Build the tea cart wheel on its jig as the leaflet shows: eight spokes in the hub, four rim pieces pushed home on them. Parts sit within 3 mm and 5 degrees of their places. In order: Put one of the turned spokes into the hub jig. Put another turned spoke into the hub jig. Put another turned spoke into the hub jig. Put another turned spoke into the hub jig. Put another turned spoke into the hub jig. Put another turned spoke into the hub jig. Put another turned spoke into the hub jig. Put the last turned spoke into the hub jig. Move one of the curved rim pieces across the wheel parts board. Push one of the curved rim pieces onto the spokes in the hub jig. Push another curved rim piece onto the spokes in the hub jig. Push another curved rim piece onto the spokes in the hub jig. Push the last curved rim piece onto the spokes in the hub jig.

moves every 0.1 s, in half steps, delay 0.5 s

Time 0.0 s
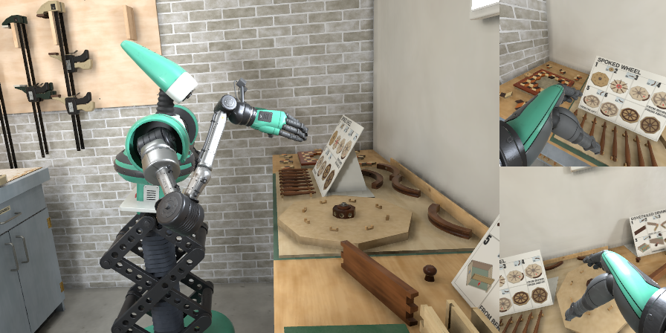C513 R524548554544563563587487452096t515488623i521606624m504606625r487607622l472604602e448585489 L519561697544567440418504444096t515512623i521394624m504394625r487393622l472396602e430600711

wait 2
Ri501500500r500489501l500498501
Ri502500500m501500500r500458494l502476507
Rm502500500r502436467l506446496
Rm502500500r503447447l507438468
Ri501500500r502475452l504461454
Rl501488464
Rl501500483
Rl501500495
Rr500500499l501499497
Rl500500498 Li501500500r500511501l500502501
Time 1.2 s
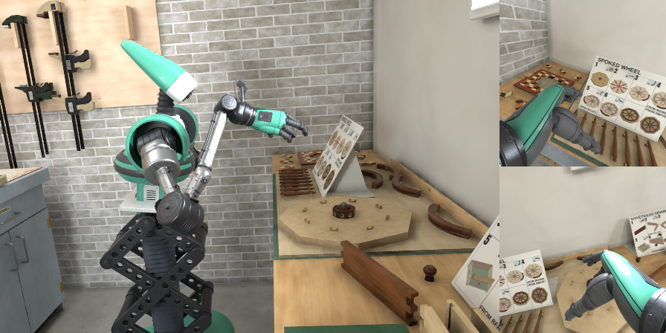C513 R524548554544563563587487452096t515488623i523606624m506606625r489543592l477552599e448585489 L519561697544567440418504444096t515512623i521394624m504394625r487393622l472396602e430600711

Li502500500m501500500r500542494l502524507
Lm502500500r502564467l506554496
Lr503553448l507562468
Li501500500r502525453l504539454
Lr501504475l501512464
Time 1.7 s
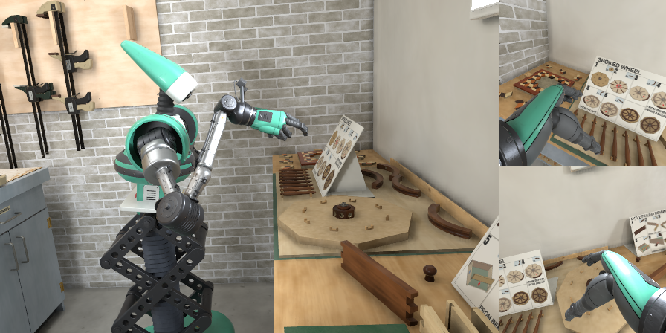C513 R524548554544563563587487452096t515488623i524605624m506606625r490540567l479539561e448585489 L519561697544567440418504444096t515512623i521394624m504394625r487393622l472396602e430600711

Ll500500483
Lr500500497
R500496500 L500496500l501500496
R497486499e499492503 L498486501e498488501
R497476499e499482505 L497474499e495476499
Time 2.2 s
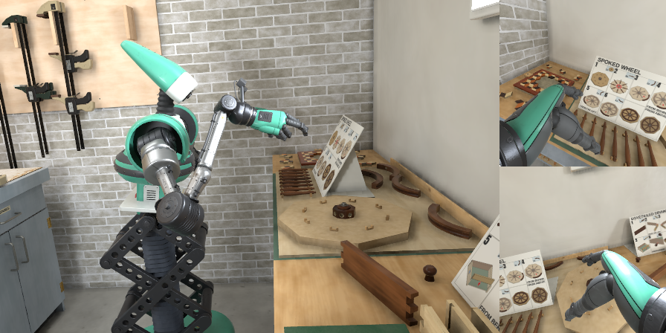C513 R524548554544563563587487452096t515488623i524605624m506606625r490540566l478539560e448585489 L519561697544567440418504444096t515512623i523395624m506394625r490460571l478462570e430600711

R497464499e494470506 L497464499e492464498
R497458499e493460504 L497458499e492456498
R498448501e496452505 L498450501e493448500
R498442501e500446504 L500442500e497444502
R500444500499500498500e498448504 L500446500500500500500e497446502
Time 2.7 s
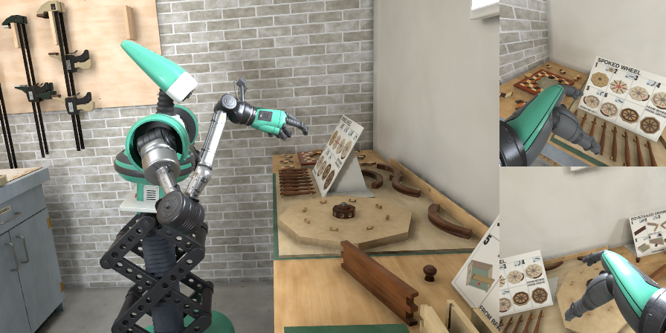C513 R524546554544563564587487452096t515488623i524605624m506606625r490540566l478539560e448583490 L519559697544567440418504444096t515512623i524395624m506394625r490460566l479461559e429598712

R500452500e495454503 L500452500e495450499
R500454500e496456505 L500454500e495452499
R500456500e496458505 L500456500e494454497
R500456500e496456505 L500456500e495454499
R501458502e496456505 L500456500e495454499
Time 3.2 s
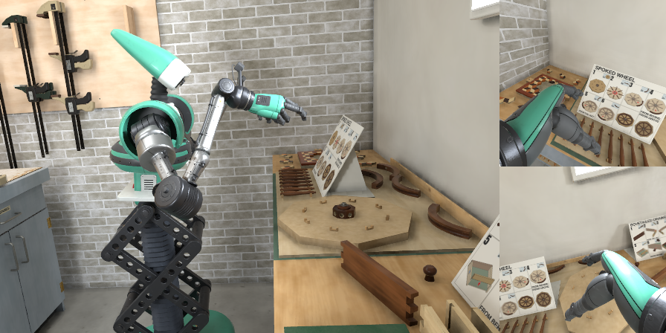C513 R523534554544563563587487452096t515488623i524605624m506606625r490540566l478539560e448573491 L519548697544567440417504444096t515512623i524395624m506394625r490460566l479461559e429587712

R502454499e498456504 L500454500e495452499
R502458499e496458505 L500458500e494454497
R500458500501500502500e496458505 L500460500e494456497
R500458500e496458505 L502458499e495456499
R500456500e498458504 L503456501e496454498
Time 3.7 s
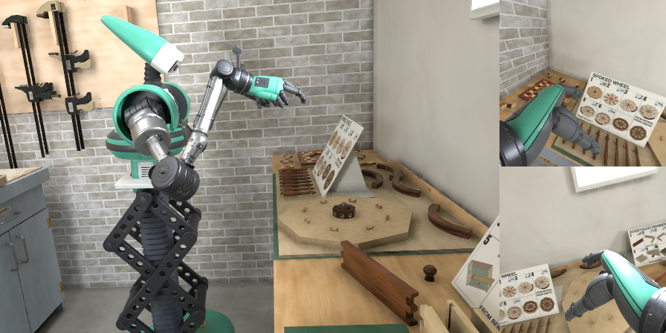C513 R523521554545563563587486452096t515488623i524605624m506606625r490540566l478539560e446559492 L519534697544567440417504444096t515512623i524395624m506394625r490460566l479461559e427572712

R500456500e498458504 L501454502e497454499
R500458500e498458504 L500458500e496456498
R502460499e498460504 L500460500e496456498
R503460501e499460505 L500460500e497456499
R501458502e500460504 L500458500e497456499
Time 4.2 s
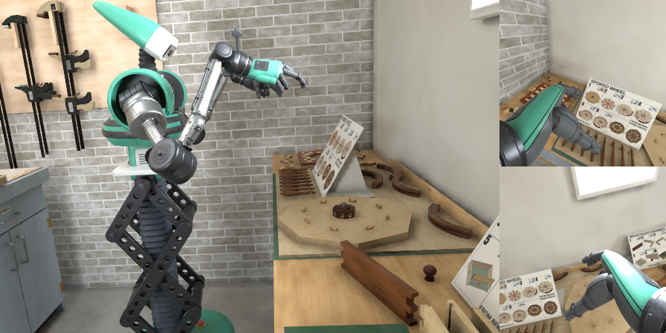C513 R524511554544563564587487452096t515488623i524605624m506606625r490540566l478539560e446550493 L519524697544567440417504444096t515512623i524395624m506394625r490460566l479461559e427562711

R500460500e499462505 L500460500e497458499
R500466500e497466506 L500466500e495462496
R500474500e492472507 L500474500e494468494
R500482500e497484506 L500484500e495478496
Re500496504
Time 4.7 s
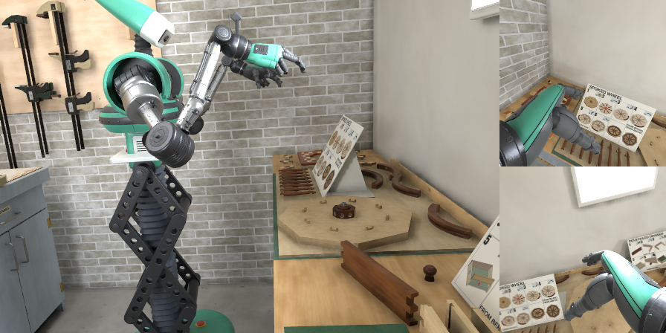C513 R524499554544563564587487452096t515488623i524605624m506606625r490540566l478539560e446537494 L519512697544567440418504444096t515512623i524395624m506394625r490460566l479461559e426548711

R500500500
hold
hold
L500496500
B501501502
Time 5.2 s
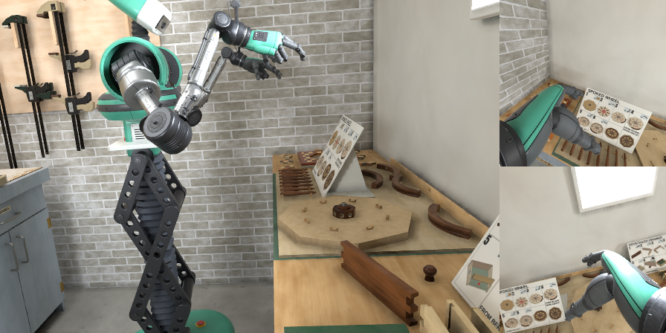C513 R524492554544563564587487452096t515488623i524605624m506606625r490540566l478539560e444532496 L519505697544567440417504444096t515512623i524395624m506394625r490460566l479461559e424541710

B506504511
B513509526
B521515543
B528520557
B533524567
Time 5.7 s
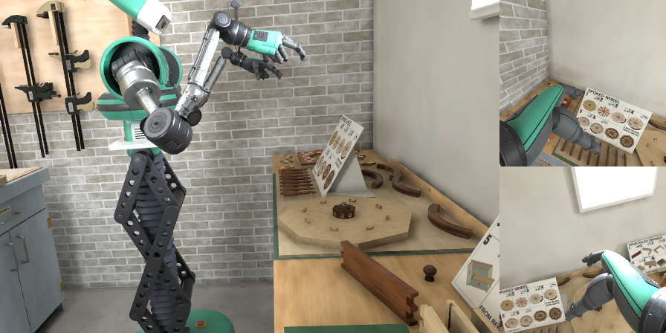C513 R524492554544563564587487452096t515488623i524605624m506606625r490540566l478539560e445532496 L519505697544567440418504444096t515512623i524395624m506394625r490460566l479461559e425542710

B535526572
B535526572
B533524568
B529521560
B523517547
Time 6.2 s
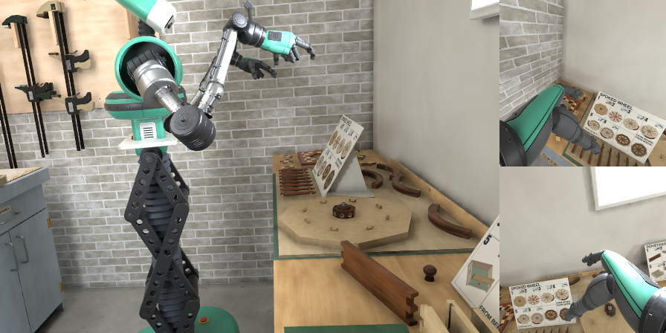C513 R536492572537563568592487462096t515488623i524605624m506606625r490540566l478539560e464532507 L515505714551567446424504435096t515512623i524395624m506394625r490460566l479461559e420542718

B515511531
B507505514
hold
hold
hold
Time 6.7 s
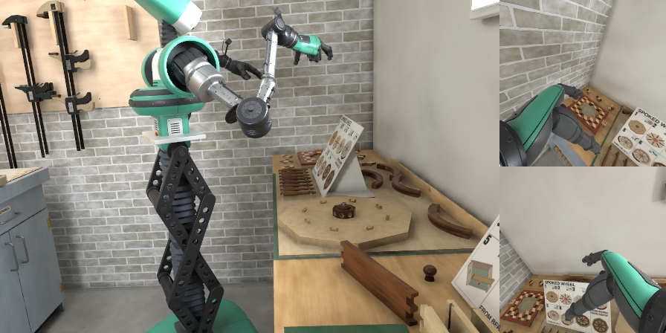C513 R556492621519563575598487485096t515488623i524605624m506606625r490540566l478539560e501532538 L502506753562567459442504418096t515512623i524395624m506394625r490460566l479461559e408542732

hold
hold
hold
hold
hold
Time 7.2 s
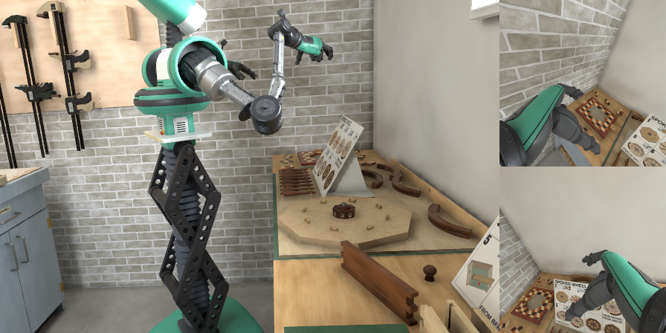C513 R558492631515563576599487491096t515488623i524605624m506606625r490540566l478539560e509532546 L496505760565567463447504415096t515512623i524395624m506394625r490460566l479461559e404542735

hold
hold
R501506502498496501500t500505501i500491501m500494500 L500506500503504501500t500495501i500509501m500506500
R499512503497490502500t500511501i500486501m500489500 L496514498504508500500t500489501i500514501m500511500
R497520499498484504500t500511501i500486501m500488500 L492524493509514499500t500489501i500514501m500512500
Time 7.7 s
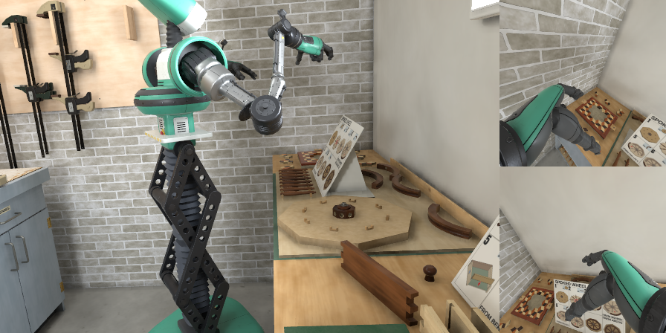C513 R558492632515563576599487491096t515488623i524605624m506606625r490540566l478539560e509532546 L497505761565567463447504415096t515512623i524395624m506394625r490460566l479461559e404542735

R495528496496476505500t500513500i500489500m500488500 L488534491513520502500t500487500i500511500m500512500
R493538495494470506500t500512500i500489500m500488500 L484542488517524502500t500488500i500511500m500512500
R493544495495464503500t500513500i500489500m500488500 L481550488521528500500t500487500i500511500m500512500
R493546495498462501500t500513500i500489500m500488500 L479554487524530498500t500487500i500511500m500512500
R493546492502462499500t500512500i500488500m500488500 L477556488524528498500t500488500i500512500m500512500
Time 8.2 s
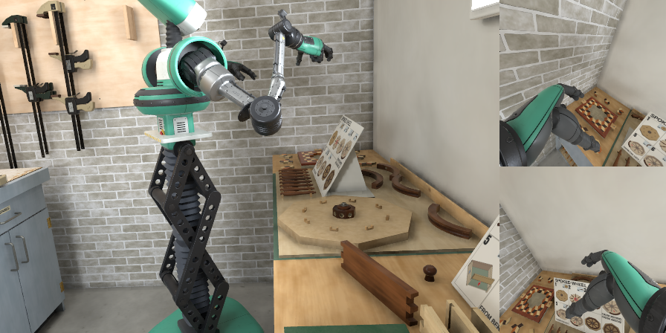C513 R558494631511564576599488496086t515495624i524594626m506599625r490540566l478539560e507533545 L496507760563567462444506417086t515505624i524406626m506402625r490460566l479461559e403543733

R493548492504464495500t500510500i500488500m500488500 L475556489526526497500t500490500i500512500m500512500
R492552491508464493500t500509500i500494500m500489500 L475558489528524496500t500491500i500506500m500511500
R492556491508466491500t500508500i500496500m500495500 L476560491529524495500t500492500i500504500m500505500
R495562491511466487500t500503500m500496500 L474560492530522496500t500497500m500504500
R497572499511468482500m500499500 L475560493532518495500m500501500
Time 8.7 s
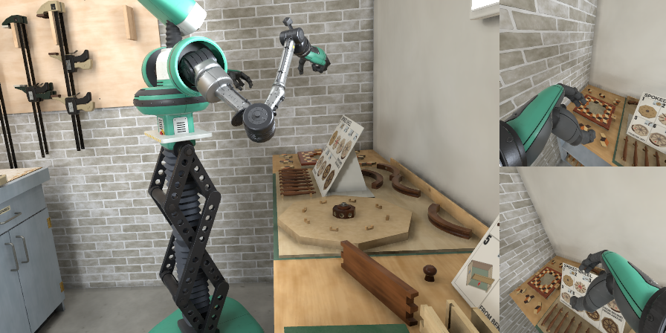C513 R555504630487567573596491525050t515514624i524578626m506580625r490540566l478539560e500539544 L491519757554574461427520435050t515486624i524422626m506420625r490460566l479461559e396549725

R499584505511472480500t500504499i500496499m500496499r500501499l501500499 L475562493532516495500t500496499i500504499m500504499r500500499
R497592515508476477500t500502500i500499500m500499500r500501500l501500500 L478564494533514497500t500498500i500501500m501500500r500499500
R496598525504478475500 L481562495537512500500
R495602535498482473500i500502500 L484560496538510501500i500498500
R493602543495484475500i500501500 L485558495536508502500i500499500
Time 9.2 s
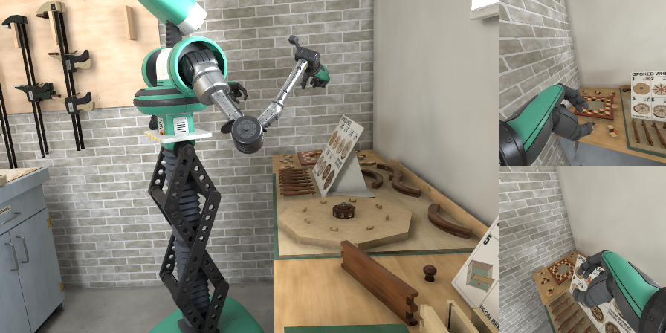C513 R553519628470563572583480552028t515525624i524568626m506568625r490540566l478539560e490548547 L484535755550581470417536458028t515475624i524432626m506432625r490460566l479461559e389555713

R488600551489484477500 L490554494535506505500
R485596555484484477500 L493552495536506507500
R483590558481484476500 L498548497537504508500
R480586560480484474500 L500544496536502509500
R475580561478484474500 L502538496535502512500e490502476
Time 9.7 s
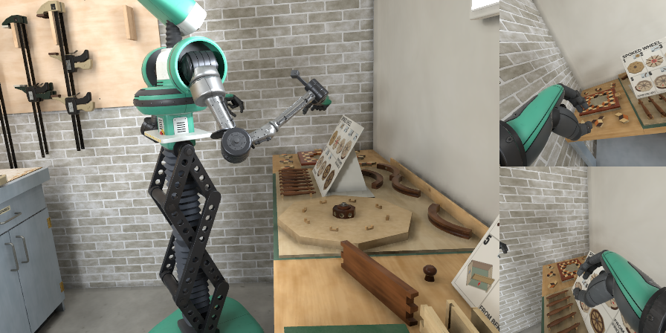C513 R552544634470567568565462566025t515526624i524567625m506567625r490541566l479539560e482556553 L479551754549587492414547481026t515473624i524433625m507432625r490459566l479461559e382558701

R473574557478482474500 L504534495536502514500
R472566556479482475500 L507528496534502515500
R473560553479482475500 L507524496532502516500
R472554551478482474500 L505518497530502515500
R472550547480480474500 L505512497526500513500
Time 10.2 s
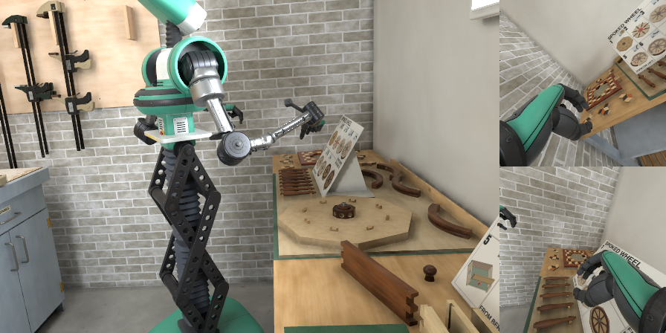C513 R547568648476581553546461580026t515526624i524567626m506567625r490541566l479539560e482558559 L478564754543588518410544499026t515474624i524433626m507432625r490459566l479461559e377558693

R474548543481480476500 L503508498518500508500
R475550537482482478500e502506527 L503504498512500505500
R482554529487486482500 L502502499506500503500
R486560520493490488500
R493556511496494493500
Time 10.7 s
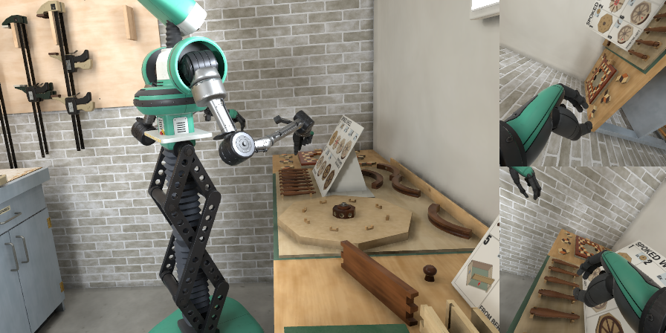C513 R540585661489594533523470593026t515526624i524567626m506567625r490541566l479539560e485559565 L479570754532584543405530512026t515474624i524433626m507432625r490459566l479461559e376558691

R498548504498498497500
R500532500
R500518500
hold
hold
